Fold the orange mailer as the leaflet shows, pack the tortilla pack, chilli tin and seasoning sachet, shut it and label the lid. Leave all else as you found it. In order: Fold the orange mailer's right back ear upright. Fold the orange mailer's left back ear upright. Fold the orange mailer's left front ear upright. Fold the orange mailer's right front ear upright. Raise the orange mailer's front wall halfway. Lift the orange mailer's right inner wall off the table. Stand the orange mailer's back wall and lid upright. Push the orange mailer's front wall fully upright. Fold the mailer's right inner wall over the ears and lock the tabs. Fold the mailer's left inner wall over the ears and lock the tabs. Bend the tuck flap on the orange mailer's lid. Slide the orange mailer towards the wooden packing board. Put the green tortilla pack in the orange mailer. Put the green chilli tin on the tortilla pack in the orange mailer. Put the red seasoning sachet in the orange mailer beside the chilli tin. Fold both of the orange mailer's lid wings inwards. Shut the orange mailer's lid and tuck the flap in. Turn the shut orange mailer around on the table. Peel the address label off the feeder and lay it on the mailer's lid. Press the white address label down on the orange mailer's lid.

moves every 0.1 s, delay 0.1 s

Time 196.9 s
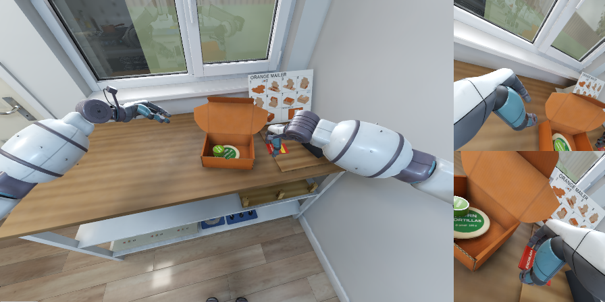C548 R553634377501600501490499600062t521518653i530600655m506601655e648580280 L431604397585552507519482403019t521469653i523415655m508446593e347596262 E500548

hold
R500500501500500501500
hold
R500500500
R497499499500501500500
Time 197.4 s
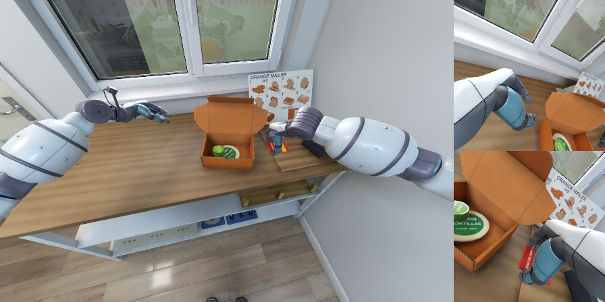C548 R553634377500600500490500600062t521518653i530600655m506601655e649579279 L431604397585552507519482403019t521469653i523415655m508446593e347596262 E500548

R482491500500504500500
R464483501500507500500
R452484502500508499500
R448492503500506499500e463513539
R447499503500504499500e461513537
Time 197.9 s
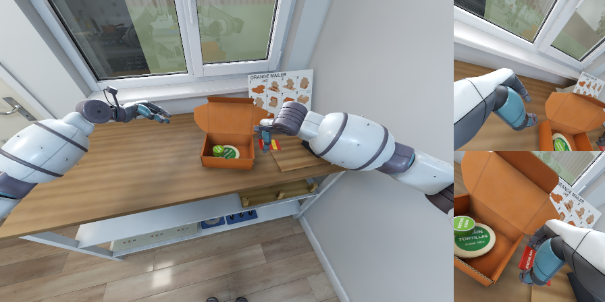C548 R537629377500600500500500600062t521518653i530600655m506601655e637585292 L431605397585552507519482403019t521469653i523415655m508446593e347596262 E500548

R448501503500503500500e459513535
R448502503500503500500e457514532
R448503503500503500500e456513530
R447503503501503500500e454512529
R450503503501503500500e456510525
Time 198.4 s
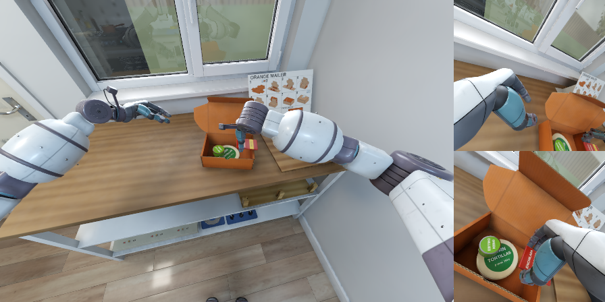C548 R510630379500600500506500600062t521518653i530600655m506601655e615591309 L431604397585552507519482403019t521469653i523415655m508446593e347596262 E500548

R468502501
R488499501
hold
hold
hold
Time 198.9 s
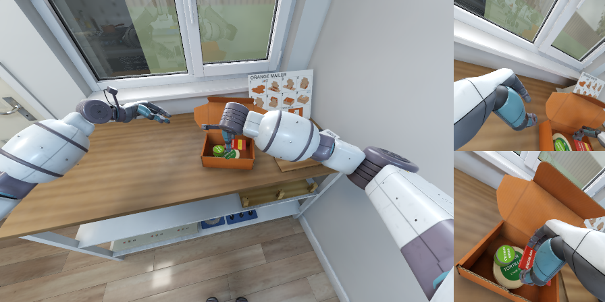C548 R502630379501600501507499600062t521518653i530600655m506601655e608593313 L431604397585552507519482403019t521469653i523415655m508446593e346596262 E500548

R499500500
R498500500
hold
hold
R500500500
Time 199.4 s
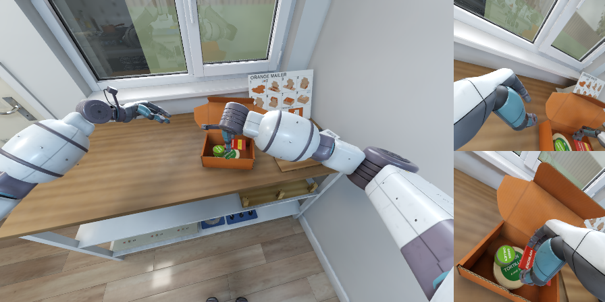C548 R501630379500600501507499600062t521518653i530600655m506601655e608593313 L431605397585552507519482403019t521469653i523415655m508446593e347596262 E500548

hold
hold
R501517501
R502533502
R503542502
R502536502e501512493
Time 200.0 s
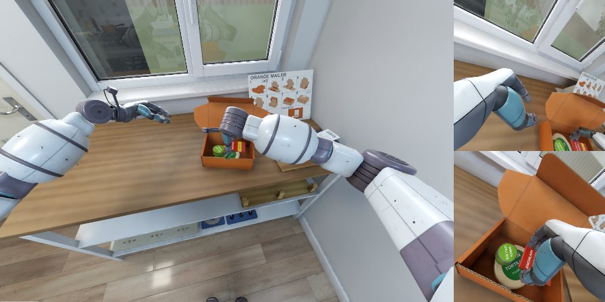C548 R502639380501600500507500600062t521518653i530600655m506601655e608598310 L431605397585552507519482403019t521469653i523415655m508446593e347596262 E500548

R502529501
R501521500t501506499i499495499
R500510500t500502500i500498500m500499500
Rt501500500i500501500m500501500
Rt500499500
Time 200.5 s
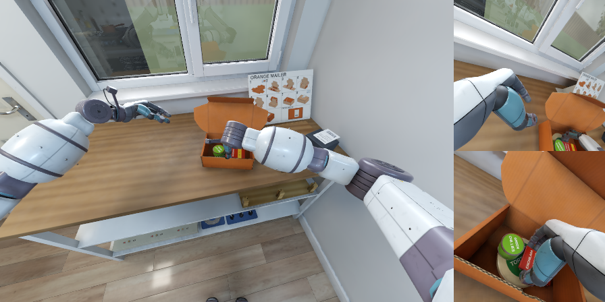C548 R502648381500600500507500600063t521517653i530600655m506601655e608600309 L431604397585552507519483403019t521469653i523415655m508446593e347596262 E500548

Ri500501500m500501500
Rt500498500i500501500m500501500
Rt501496500i500503500m500504500
Rt501491501i500507500m500508500
Rt501489501i500507500m500508500
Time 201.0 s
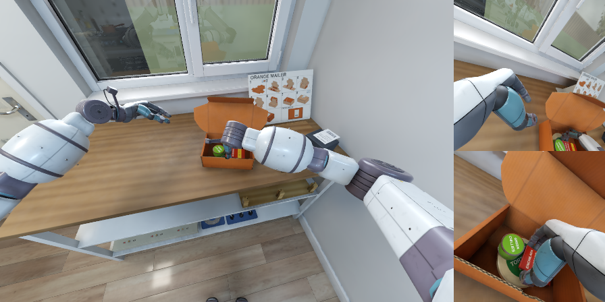C548 R502648381500600500507500600067t521516653i530604655m506604654e608600309 L431604397585552507519482403019t521469653i523415655m508446593e347596262 E500548

Rt501489501m500507500
Rt500491500i500499500
Rt500493500m500503500
Rt500499500m500499500
Rt500503500
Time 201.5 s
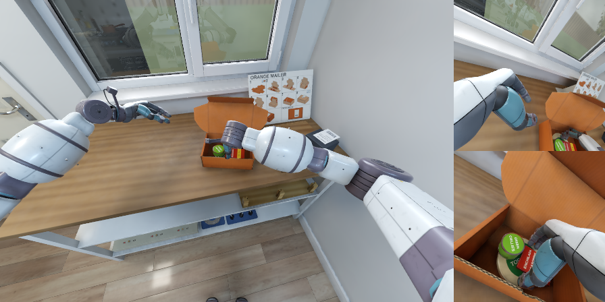C548 R502648381500600500507500600083t521505654i530608655m506610654e608600309 L431604397585552507519482403019t521469653i523415655m508446593e347596262 E500548

Rt500509500i500497500m500497500
Rt500508500i500498500m500498500
hold
hold
hold
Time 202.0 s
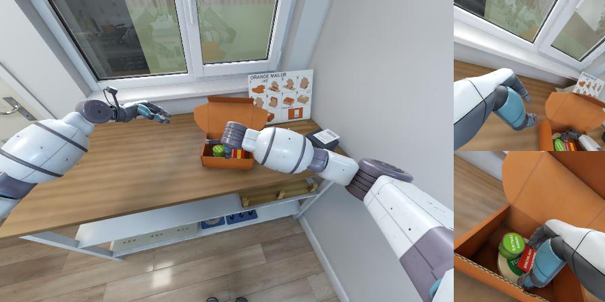C548 R502649380500600501507499600081t521506653i530607655m506609654e608600309 L431604397585552507519482403019t521469653i523415655m508446593e347596262 E500548

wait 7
R500502501
R500489501
R500472501
R500454500t500506500i500497500m500497500e501480511
R500450499t500497500i500501500m500499501e500477513
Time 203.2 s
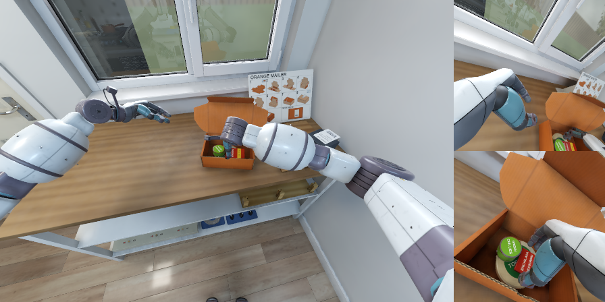C548 R502639380500600501507499600073t521513654i530605655m506607654e608596310 L431604397585552507519482403019t521469653i523415655m508446593e347596261 E500548

R500466499
R499487499m500501500
hold
hold
hold
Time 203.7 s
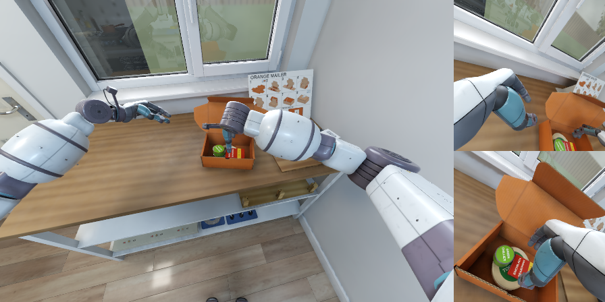C548 R502630380500600501507499600077t521509654i530607655m506607654e608592312 L431604397585552507519482403019t521469653i523415655m508446593e347596261 E500548

hold
R501500500
R501501500
R501501500
hold
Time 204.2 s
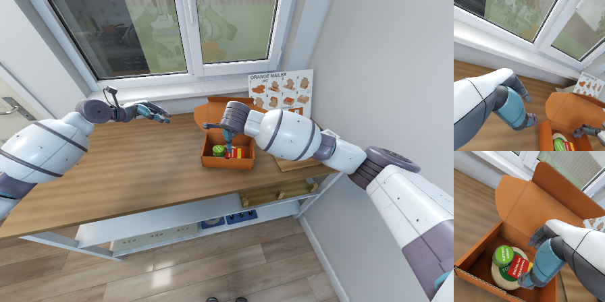C548 R502630380500600501507499600077t521509654i530607655m506607654e608593312 L431604397585552507519482403019t521469653i523415655m508446593e347596262 E500548

hold
hold
Re495512496
Re491525491
Re487533487
Re485533487
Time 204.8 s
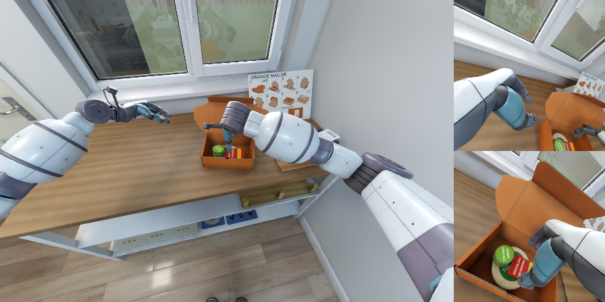C548 R502630380500600500507500600077t521509654i530607655m506607654e605601309 L431604397585552507519482403019t521469653i523415655m508446593e347596262 E500548

Re483532487
Re482532486
Re481530486
Re479529486
Re481526488
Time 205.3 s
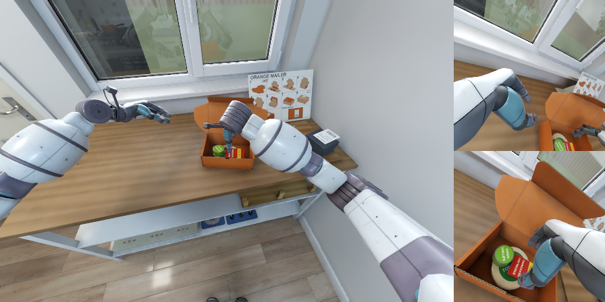C548 R502630380500600500507500600077t521509654i530607655m506607654e596616303 L431604397585552507519482403019t521469653i523415655m508446593e347596262 E500548

hold
hold
hold
hold
hold
hold
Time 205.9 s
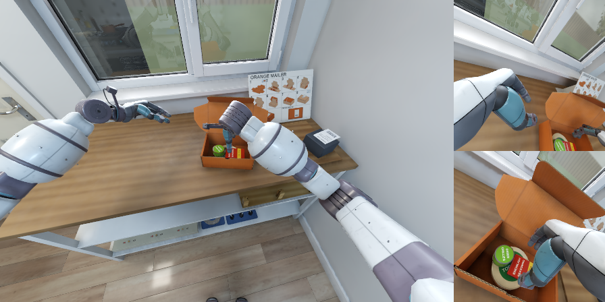C548 R502630380500600501507499600077t521509654i530607655m506607654e594620301 L431604397585552507519482403019t521469653i523415655m508446593e347596262 E500548

Rt500497500i499504500m500494498
Rt500490501i496511501m500474488
Rt500483500i494514500m501456467
Rt500483499i493517498m502458453
Rt500488497m502476455
hold
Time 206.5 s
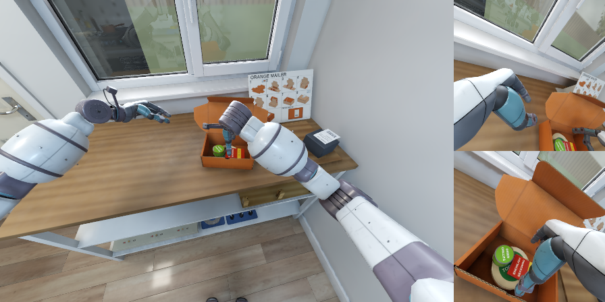C548 R502630380500600501507499600083t521488652i522628653m508555600e594620301 L431604397585552507519482403019t521469653i523415655m508446593e347596262 E500548

hold
Rm500499496
Rm500500498
hold
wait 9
R512497498499493502500t500509502i499492502 L511504514497500501500
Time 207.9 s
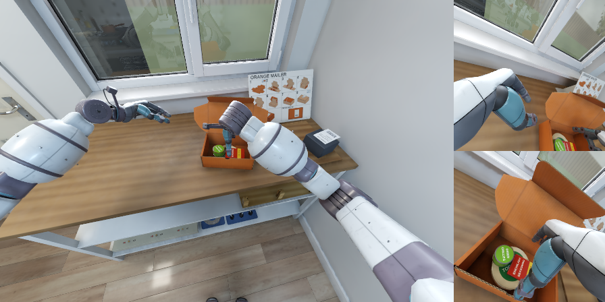C548 R502630380500600501507499600085t521487652i522629653m508554593e594620301 L431604397585552507519482403019t521469653i523415655m508446593e347596262 E500548

R523494497498485504500t500512502i499488502 L522509528495501502500
R532493498497480506500t500514501i500486501 L530511536493501503500
R532493498497480507500t500512500i500489500 L531512536493501503500
R530492497497480507500t500511500i500490500 L528511535494500503500
R528491496498480506500t500510500i500490500 L525511532494500503500
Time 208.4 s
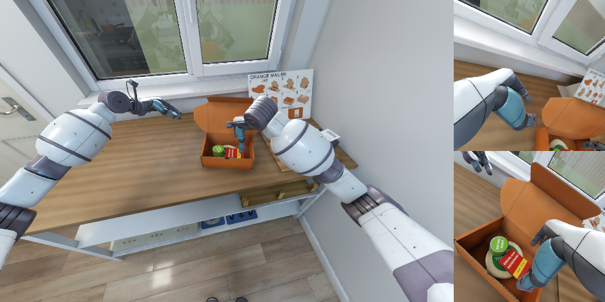C548 R516626378492600495473503596054t521507653i521608655m508554593e612616292 L445610414583556499518472406019t521469653i523415655m508446593e360600282 E500548

R528492497497481506500t500511500i500489500 L515506521
R529493498497482507500t500511500i500489500
R528493498497485508500t500510500i500490500 L500500501
R527492498497487508500t500509500i501490500
R527493500497491508500t500509500i501489500
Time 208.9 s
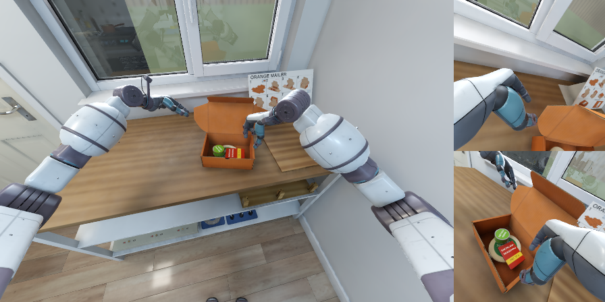C548 R529623377484598488450502586032t521521653i522593655m508554593e626610285 L448611418582557498518470406019t521469653i523415655m508446593e366600289 E500548

R527494502496493508500t500509500i500494500 L500501500
R525495503496497508500t500502500i500495500
R524494504496499509500t500503500
R523495504496502509500t500501500i500497500
R523495505495505509500t501506499i501494499m500500498
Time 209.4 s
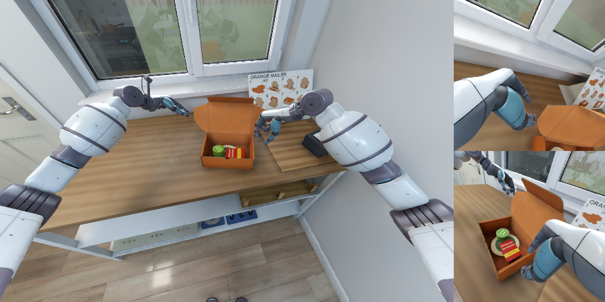C548 R541619378470593481445499584021t521529653i522585655m508554593e632608279 L448611418582557498518470406019t521469653i523415655m508446593e366601288 E500548

R523496506494509509500t500502500i500500499m500499500
R522496507493511510500i500502500m500500501
R522497507493513510500m500500501
R521497508493515510500
R521497508493516510500
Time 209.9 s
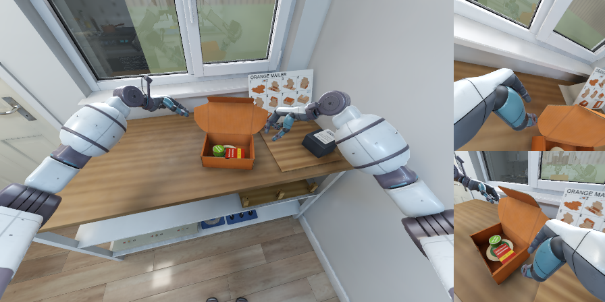C548 R551617381450584479463501593019t521530653i523585655m508554593e636609272 L448611418582557498518470406019t521469653i523415655m508446593e366601288 E500548

R520497507493517510500
R520497507493517510500
R519497508493517509500
R516498511493517509500
R513498514493517509500
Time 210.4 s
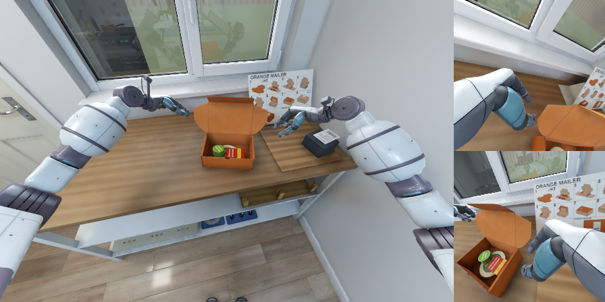C548 R560615386432572487491510599019t521530653i523585655m508554593e639611265 L448611418582557498518470406019t521469653i523415655m508446593e366601288 E500548

R509499519493517508500
R505499523494518507500
R500499528494518507500
R496500531493518506500
R494499534493519505500
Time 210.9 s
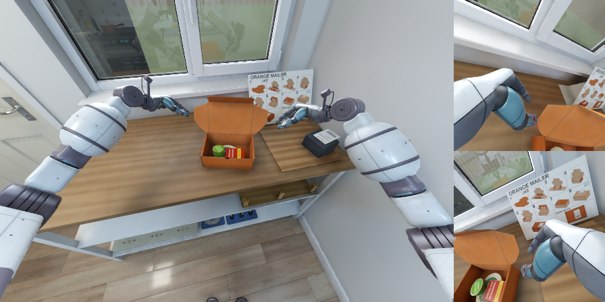C548 R562614399421561501519523596019t521530653i523585655m508554593e634614269 L448611418582557498518470406019t521469653i523415655m508446593e366601288 E500548

R494499532494518505500
R495500521497512503500
hold
hold
hold
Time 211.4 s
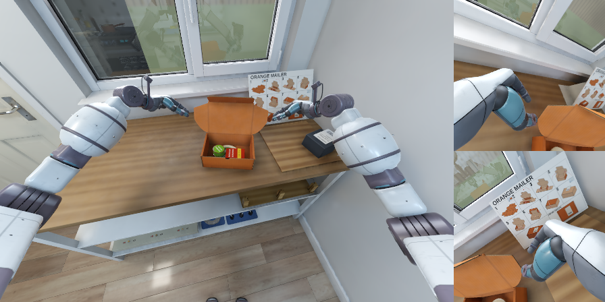C548 R560614408419557512533529590019t521530653i523586655m508554593e629615274 L448611418582557498518470406019t521469653i523415655m508446593e366600288 E500548

R489501501t500503500i500499500 L511500499t500497500i500501500
R478501503499500500500t500506500i500495500 L521501499t500494500i500504500
R472501504t500506500e489502511 L527501499e508501508
R476500504t500505500i500495500 L524500500t500495500i500504500
R483499502t500505500i501495500 L518499499500501500500t500496500i500504500
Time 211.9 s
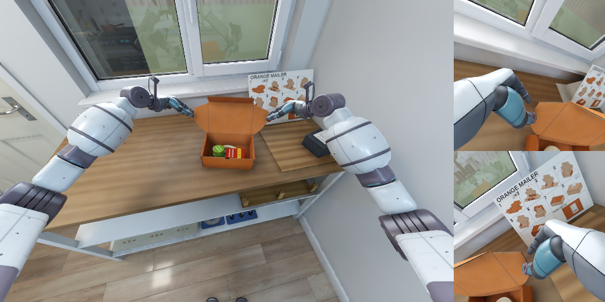C548 R551614409419557511534530589010t522537653i523581655m508554593e626616278 L457611417582557498518470406011t521463653i523419655m508446593e369601290 E500548

R488500500t500505500i501495500 L512500499t500496500i501504500
R494500500t500505500i501495500 L506499500t500496500i501505500
Rt500505500i500495500 Lt500495500i501505500
R499501500t500505500i500495500 Lt500495500i500504500
Rt499505500i500495500 Lt500495500i500504500
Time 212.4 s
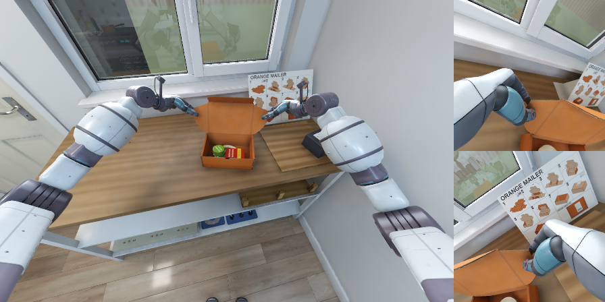C548 R548614410419558511534530589000t522544654i524573655m508554593e624617279 L460611417582557497518470406001t522457653i524426655m508446593e370602292 E500548

R500500500t500505500i501495500 Lt500495500i500504500
Rt500505500i501495500 Lt500495500i501505500
Rt500505500i501495500 Lt500495500i501505500
Rt501508497i501492497m500500499 Lt500499499i501505500
Rt502517493i503484493m500500496 Lt500495498i500504498
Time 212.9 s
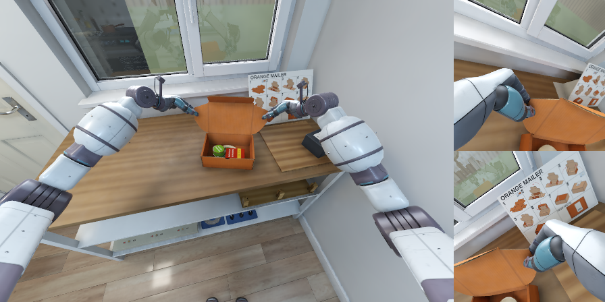C548 R548614410419557511533530589000t522548654i525568656m508554593e624617279 L460611417582557497518470406000t522452654i525431656m508446593e370602292 E500548

R499500499500502499500t503524490i504478490 L500500499500498501500t501486495i502512495m500500497
R499499494502508498500m500500496 L501499494502492502500t502477491i503519491m500501496
R497497489504514496500t502522491i503478490m500500496 L501498488504486504500t503476491i504521491m500500496
R495497485505517495500m500500496 L502497483505483505500m500500496
R494497484505518494500m500500496 L503497482505482505500t503478491m500500496
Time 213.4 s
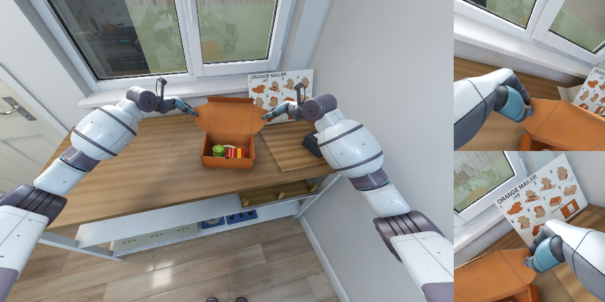C548 R547613407425560526548525584000t521550653i525567655m508554586e624620276 L460610414579560513534475409000t522449653i526432655m508446588e367603287 E500548

R494499484505519495500 L505498483505482504500m500500496
R492501484505519495500i504478491m500500496 L507499483506482504500m500500496
R489502481506518495500 L509500480507482504500e506519488
R486502478507518496500m500500496 L511501476508482503500t503481492i502523490m500500496e509522488
R483504474508518497500e475525487 L514502472508483503500
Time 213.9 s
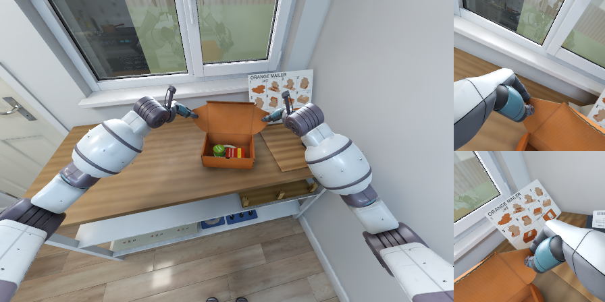C548 R545611399442561554574512566000t521551652i525568655m509554580e617630270 L461609405566561543562487423000t522447652i527431655m508446582e367611280 E500548

R480506472508517497500t504520492m500501498e472526487 L517504470509484502500
R477508472508515497500e469526487 L520506469508485501500t503483493i502523490m500499498
R475511473507514498500e466526487 L521509469507486501500
R474513475506513498500e466524489 L523512471506488501500t502481492m500499499
R473514478504511499500e466521491 L525514474505489501500
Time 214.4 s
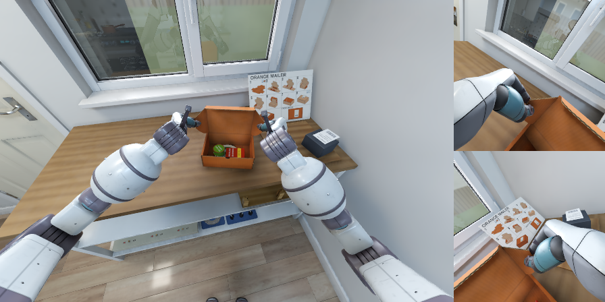C548 R536612385462554575590501545000t522551652i525568655m509555579e603642263 L467610391550555567581499441000t521449652i525431654m508445579e377625274 E500548

R472516482502509499500e467518494 L525515478502491500500
R473516486500507500500t502522491e469514496 L525515482500493500500
R480519487499504500500e480510492 L518517485i504521492
R487522487499501500500e492508486 L511520485499499501500
R492524487e501506483 L505522486
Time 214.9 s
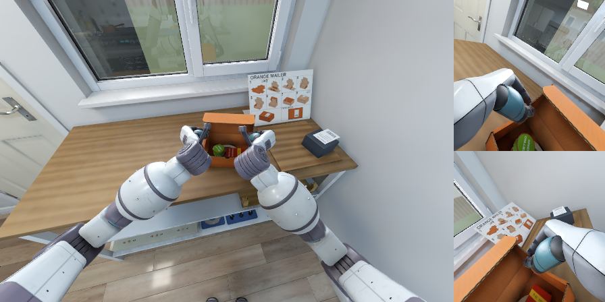C548 R528619377473552581594499533000t524549653i525569655m509555579e591649258 L474617381541552575587500451000t523452653i527431655m508445579e386634270 E500548

R494525489t499523490e504505483 L504523488
R496525491e506503483 L502523490
R498524492e506502485 L501522492
R498517496e505500491 L501516496
hold
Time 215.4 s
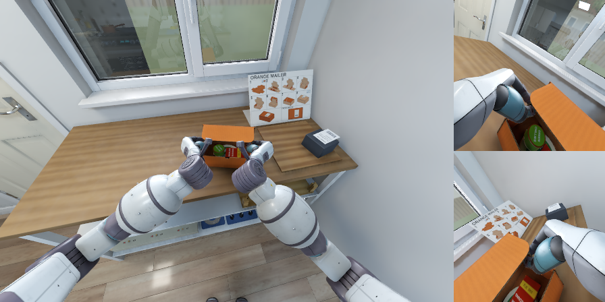C548 R527627372473551582595498533000t523549653i525570655m509555579e593651250 L474625376541552575588501452000t522451653i528430655m508445579e384636264 E500548

L503504501
R497506501
Lt501482493i501518493
R500505502 L502504502t500494498i499506498
R503504502497499501500 L501503502t500501500i499500500
L499503503i500499500
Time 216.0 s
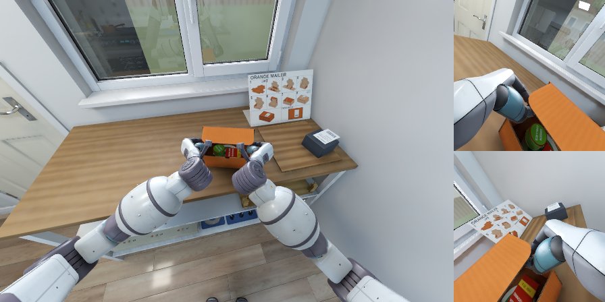C548 R528628372473551581595498533000t522549653i525570655m509555579e594651250 L474625376541552575587501452000t522452653i527429656m508445579e384636263 E500548

L497502502498503500500i501500500
R498504502498498500500 L495504496499506500500
L494505488499509500500t500501500i500499500
L491505483499512500500t500505499i500496499m500500501
L488502483498516501500t499510500i498493499m500501507e455470481
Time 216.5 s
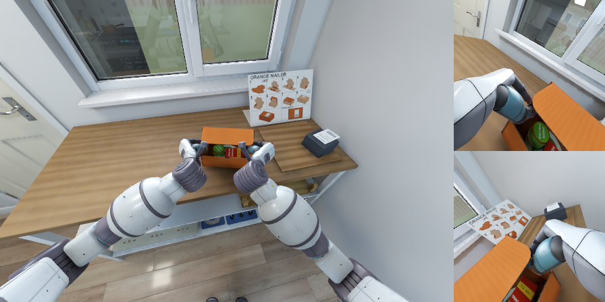C548 R529628372473552581595499532000t522549653i525569655m509555579e594650250 L472627372548553570583500444000t522453653i527425656m508445579e375632258 E500548

L484498489498518502500t499512500i496490498m500500507e449458487
L482493496497519503500t499512501i496490500m500500507
L481491500497520504500t500511500i497491500m500500507
L482490500496520504500t500511500i498491500m500501506
L483489500496519504500t500512500i498490500
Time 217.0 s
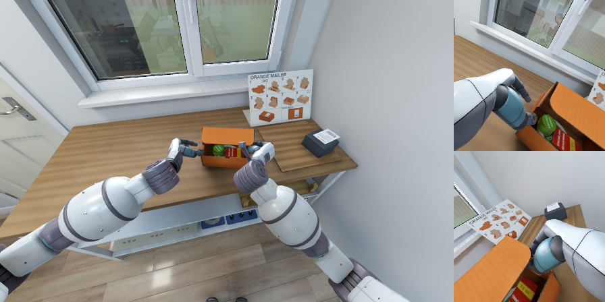C548 R529628372473552581595499532000t522549653i525569655m509555579e594650250 L465625368564558550561502421021t521470653i523412655m508446590e352609253 E500548

L486487501497519505500t500512500i499489500m500500502
L489485503498518507500t500510500i499492500
L492484504498517509500
L495482505498516510500i500498500
L498481505498515511500e492467517
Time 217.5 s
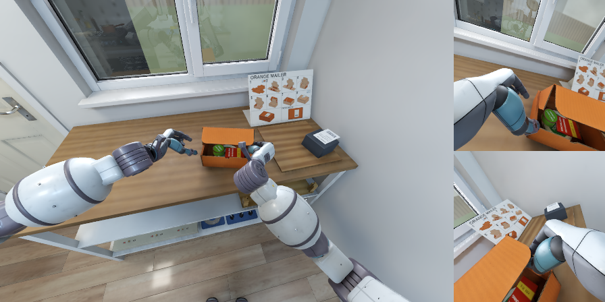C548 R529628372473552581595499532000t522549653i525569655m509555579e594650250 L460618367568568527534504406042t521485653i521400655m508446593e341588256 E500548

L501479506499514513500
L505478507500513514500
L508477507500513515500
L509476507500513515500
L509476507500512516500
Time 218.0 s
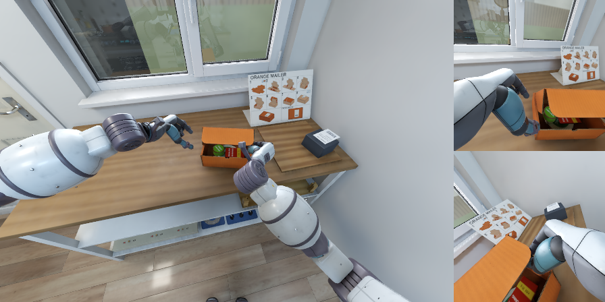C548 R529628372473552581595499532000t522549653i525569655m509555579e594650250 L462608369554583512509508401043t521486653i521399655m508446593e342579269 E500548

L509478507500512516500
L513479507500512515500
L516482508499511515500t500501500i500498500
L522486509497510515500t500505500i500495500e526490545
L528490510495510516500t500508500i500492500e533489551
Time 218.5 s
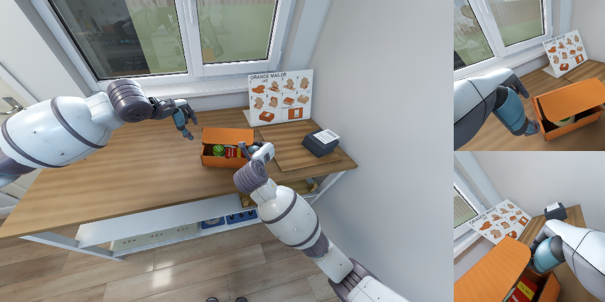C548 R529628372473552581595499532000t522549653i525569655m509555579e594651250 L467598372531595503487508401044t521486653i521398655m508446593e351574287 E500548

L536495511493509516500t500510500i500490500e542490556
L542498511491508516500t500509500i500491500
L545502511491507516500
L545504510491506514500t500496500i500501500
L542508505494504511500t500491500i500507500
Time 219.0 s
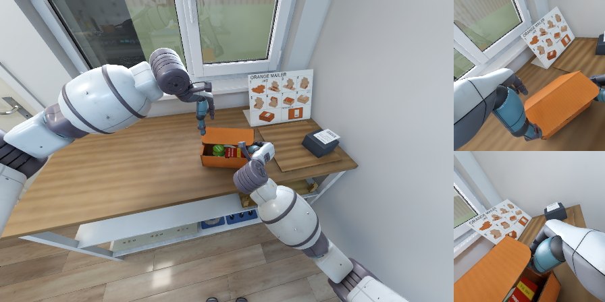C548 R529628372473552581595499532000t522549653i525569655m509555579e594650250 L485597376503599487472489405062t521498653i521385655m508446593e376570314 E500548

L537512500497502507500t500488500i500510500e537498525
L527516494501501502500t500489500i500511500
L516516491504501499500t500497500i500510500
L507512492t500497500i500504500
L502505497502500499500t500498500i500503500
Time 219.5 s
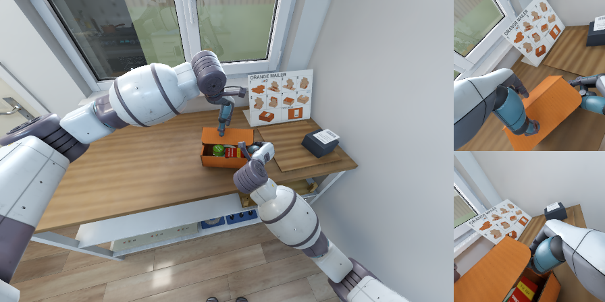C548 R529628372473552581595499532000t522549653i525569655m509555579e594651250 L499604374495599486470485406042t521485653i521400655m508446593e386572320 E500548

Lt500497500
Li500504500
Lt500491499i501511499m500500497
Lt500499500i500501500m500500501
Rt500512496i502488496 Li500497500m500500501
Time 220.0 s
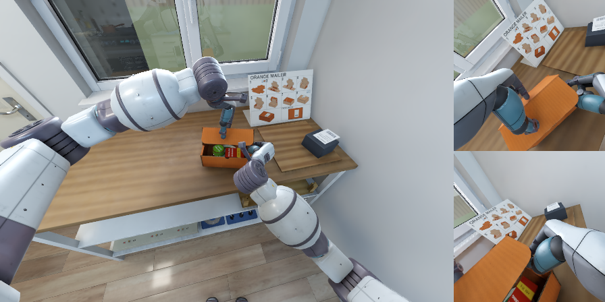C548 R529628372473552581595499532000t522549653i525569655m509555579e594650250 L500604374496599487470486406032t521479653i522407655m508446591e386572320 E500548

R499503500t501500500i500500501 Li500494500
Rt500499500i500501500 Li500497500
Li500499500
Rt499500500i500500499
Rt499499499i500500499 Li500501500
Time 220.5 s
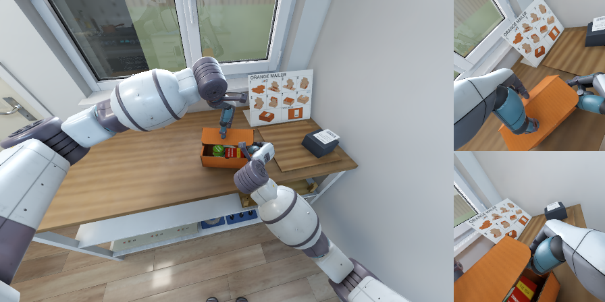C548 R528629372472553580594499533000t523547653i525571656m509555579e594650250 L500604374496599487470486406037t521481653i522402655m508446593e386572320 E500548

Rt499495499i499504499m500500501
Rt499494500i499505499m500500502
Ri499505500m500499509
Ri500502500m500499506
Ri500499500m500497506
